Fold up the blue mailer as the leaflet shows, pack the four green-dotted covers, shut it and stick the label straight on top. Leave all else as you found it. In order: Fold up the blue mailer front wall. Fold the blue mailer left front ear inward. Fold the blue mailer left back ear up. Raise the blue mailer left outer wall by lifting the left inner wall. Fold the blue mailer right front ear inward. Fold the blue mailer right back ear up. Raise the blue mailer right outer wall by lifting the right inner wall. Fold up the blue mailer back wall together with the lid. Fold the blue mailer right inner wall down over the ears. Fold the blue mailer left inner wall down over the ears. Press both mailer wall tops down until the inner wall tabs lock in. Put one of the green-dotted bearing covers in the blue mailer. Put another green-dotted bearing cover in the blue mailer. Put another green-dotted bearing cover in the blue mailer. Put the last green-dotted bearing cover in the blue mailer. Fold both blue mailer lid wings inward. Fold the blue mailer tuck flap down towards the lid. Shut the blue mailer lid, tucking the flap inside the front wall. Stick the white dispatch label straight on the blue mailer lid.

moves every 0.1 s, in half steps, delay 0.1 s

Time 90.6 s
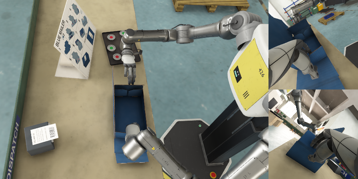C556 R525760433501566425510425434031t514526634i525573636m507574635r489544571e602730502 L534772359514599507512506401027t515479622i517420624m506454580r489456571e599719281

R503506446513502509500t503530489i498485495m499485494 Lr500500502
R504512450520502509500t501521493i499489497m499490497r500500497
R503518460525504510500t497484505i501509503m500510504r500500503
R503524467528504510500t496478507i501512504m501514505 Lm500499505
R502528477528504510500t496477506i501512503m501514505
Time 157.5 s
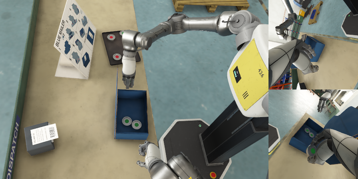C556 R523752426500600501497501400046t513520634i526581635m507584635r489547560e588716507 L536745326455588512474500404036t514475634i525423636m507423635r490457572e623699250

R502500399t500522495
R502504418500498500500t500522495
R503510438t499522495
R504526462t499522495
R503542479t499522495
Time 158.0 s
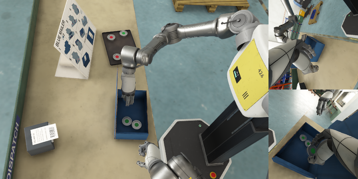C556 R523754404500600501499501400046t513520634i526581635m507584635r489547560e579720492 L536745326455588513473500404036t514475634i525423636m507423635r490457572e623699250

R502564492t499522495
R502580499t499522495
R501578502t499522495
R502566503t499522495
R501546502t499522495
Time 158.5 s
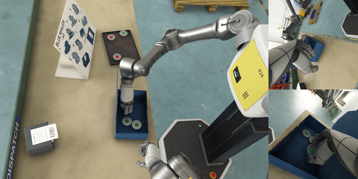C556 R523773402500600501499501400046t513520634i526581635m507584635r489547560e582726487 L536745326455588513474500404036t514475634i525423636m507423635r490457572e624699250

R504528502t499522495
R504512502t499522495
Rt499522495
Rt499522495
Rt499522495
R501498502t499522495
Rt499522495
R499498503t499522495
Rt499522495
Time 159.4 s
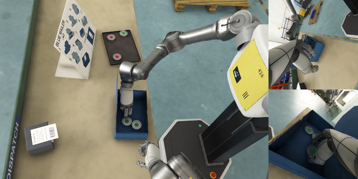C556 R523778402500600501499501400046t513520634i526581635m507584635r489547560e584728486 L536745326455588513473500404036t514475634i525423636m507423635r490457572e623699250

R500498504t499522495
Rt499522495m500487497
Rt499522495
Rt498522495
Rt499511498i500496499m500494498
Rt500501500i499500500m499500500
Rt500499500i500501500m500501500
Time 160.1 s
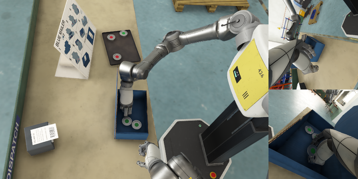C556 R523778402500600501499501400047t513519634i526581635m507584635r489547560e584728486 L536745326455588513473500404036t514475634i525423636m507423635r490457572e623699250

hold
Ri500501500m500501500
Rt500499500i500501500m500501500
Rt499495500i500505500m500505500
Rt499492500i500508500m500507500r500498505
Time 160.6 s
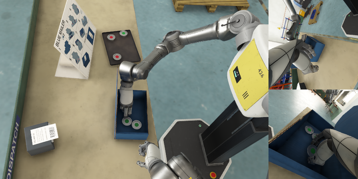C556 R523778402500600501499501400051t513517634i526583635m507586635r489547560e584728486 L536745326455588513473500404036t514475634i525423636m507423635r490457572e623699250

Rt499495500m500505500r500499505
Rr500499506
Rr500499505
Rr500499505
Rm500499500r500498504
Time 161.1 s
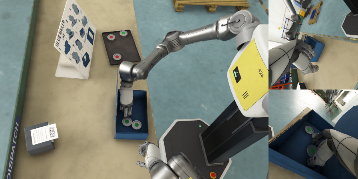C556 R523778402500600501499501400064t512511634i526591635m507592635r489545567e584728486 L536745326455588513473500404036t514475634i525423636m507423635r490457572e623699250

hold
R503490501
R503474501
R501448502
R501422502e483480506
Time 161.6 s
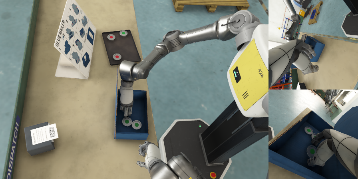C556 R523776402500600501499501400064t512511634i526591635m507591635r489543571e584727486 L536745326455588513473500404036t514475634i525423636m507423635r490457572e623699250

R501412502
R502416503
R501430513
R503452527499502498500
R503472548500508500500
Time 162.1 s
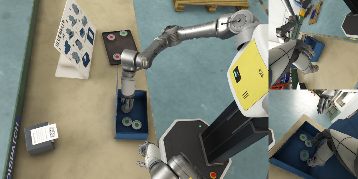C556 R523756403499600501499501400064t512511634i526591635m507591635r489543571e579721490 L536745326455588513473500404036t514475634i525423636m507423635r490457572e624699250

R504488573500510500500
R503494593500514500500
R503496605499516498500
R503498612499516498500
R503500612500516500500e552486562
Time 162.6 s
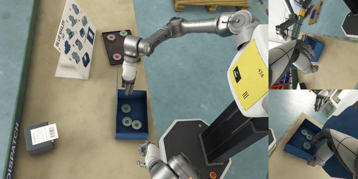C556 R523752423500600500488500401064t512511634i526591635m507591635r489543571e588718505 L536745326455588513473500404036t514475634i525423636m507423635r490457572e624699250

R502500610502518499500e552488555
R499502610502522499500
R498504611500524500500
R495506610500524500500
R494506609502524499500
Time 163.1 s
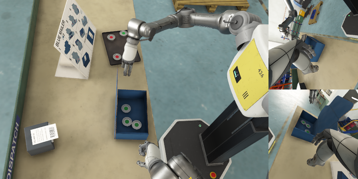C556 R523752453500600500470500405064t512511634i526591635m507591635r489543571e603713521 L536745326455588513473500404036t514475634i525423636m507423635r490457572e623699250

R493508611503526501500
R492510610501528502500
R492510610500530500500
R492510610502530499500
R491510608503528501500
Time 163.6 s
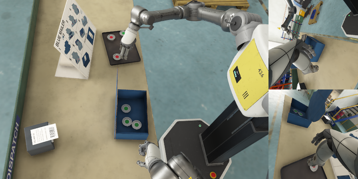C556 R520755483500600499447500415064t512511634i526591635m507591635r489543571e615708530 L536745326455588513473500404036t514475634i525423636m507423635r490457572e623699250

R491510608503528501500
R491510608501530502500
R491510608500530500500
R491510608502530499500
R491508608503530501500
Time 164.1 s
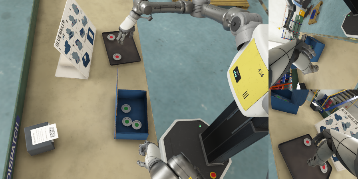C556 R517758513500600499426500433064t512511634i526591635m507591635r489543571e621705534 L536745327455588513473500404036t514475634i525423636m507423635r490457572e623699250

R491508608503528501500
R492510598503526501500
R493510581503522501500
R495516558501516502500
R498526534501510502500
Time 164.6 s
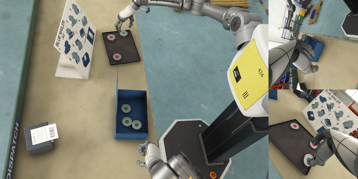C556 R515761540501600500412500453064t512511634i526591635m507591635r489543571e620703535 L536745327455588512473500404036t514475634i525423636m507423635r490457572e623699250

R500534514
R501536502503502501500
R501526497
R503512498
hold
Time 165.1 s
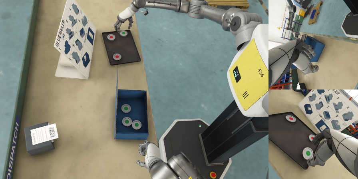C556 R514770545500600500409500458064t512511634i526591635m507591635r489543571e618706532 L536745327455588512473500404036t514475634i525423636m507423635r490457572e623699251

hold
hold
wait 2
R502496496
hold
hold
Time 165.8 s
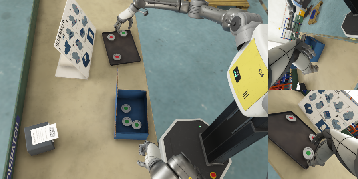C556 R514770545500600500409500458064t512511634i526591635m507591635r489543571e618707532 L536745327455588512473500404036t514475634i525423636m507423635r490457572e623699250

hold
R502508499
R500518500
R500526500
R500528500
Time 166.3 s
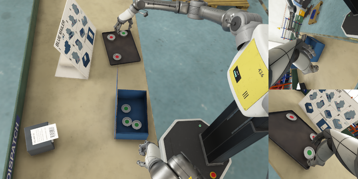C556 R514773545500600500409500458064t512511634i526591635m507591635r489543571e618707531 L536745327455588512473500404036t514475634i525423636m507423635r490457572e623699250

R502526499
R503518498
hold
R502500499
hold
hold
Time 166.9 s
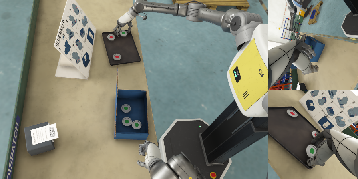C556 R514778545500600500409500458064t512511634i526591635m507591635r489543571e616710529 L536745327455588512473500404036t514475634i525423636m507423635r490457572e623699250

hold
Rm499500500
hold
R504500500
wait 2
R502500499
hold
Rt501503500i500496500m500497500
Rt501507500i500493500m501493500
Rt502510500i500490500m501490500
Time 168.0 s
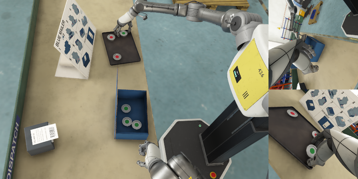C556 R514778545500600501409500458063t512511634i526590635m506591635r489543571e616710529 L536745326455588512473500404036t514475634i525423636m507423635r490457572e623699251

Rt502511500i500489500m500489500
Rt502510500i500495500m500495500
R502500499t500502500i500499500m500499500
Rt501511498i499496499m500496498r500501498
Rt501519496i499492498m500491497r500500497
Rt501522495i499490498m499490497r500500497
Rt502522496i499488499m499488498r500500497
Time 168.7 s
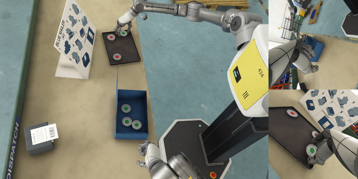C556 R514778546500600500409500458047t513518634i526581635m507582635r489543569e616710529 L536745327455588512473500404036t514475634i525423636m507423635r490457572e623699251

Rt501522496i499488498r500500497
Rt501521496m500488497r500500497
Rt501522496r500501497
Rt501522496r500501497
R503490498t501522496m500489497r500501497
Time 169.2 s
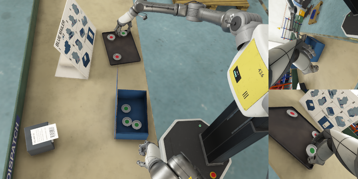C556 R514778546500600500409500458046t513518634i526580635m507581635r489544564e616710529 L536745327455588512473500404036t514475634i525423636m507423635r490457572e623699251

R503476498t501522496r500501497
R502452499t501522495
R502432499t501522495r500501499
R503430491500498500500t501522496r500501499
R506448477500494500500t501522496
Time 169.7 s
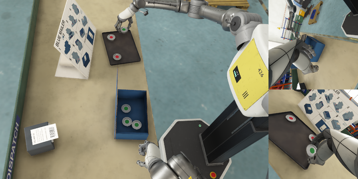C556 R514768545500600501409500458046t513518634i526580635m507581635r489546561e618707532 L536745327455588512473500404036t514475634i525423636m507423635r490457572e623699250

R507466455500488500500t501523496
R510476434500482500500t501523496
R516482414499478498500t501523496
R518484398499474498500t501523496
R518486391498472501500t501523495
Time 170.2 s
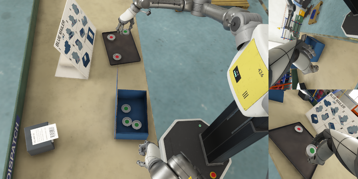C556 R517760529500600501417501445046t513518634i526580635m507581635r489546560e622704535 L536745327455588512473500404036t514475634i525423636m507423635r490457572e623699251

R517486389498470501500t501523495
R518486391497470499500t501523495
R517484389499470498500t501522496i498489498
R517486389499472498500t501522496
R518486391498472501500t501522496
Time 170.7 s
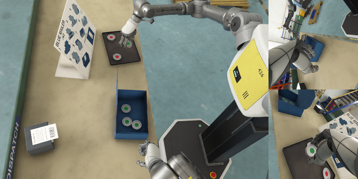C556 R521757500500600502435501424046t513518634i526580635m507581635r489546560e622706533 L536745327455588512473500404036t514475634i525423636m507423635r490457572e623699251

R518484391498470501500t501522496
R518484391497470499500t501523496
R517486389497472499500t501523496
R517486389499472498500t501523495e458524468
R518486391500474500500t501523495
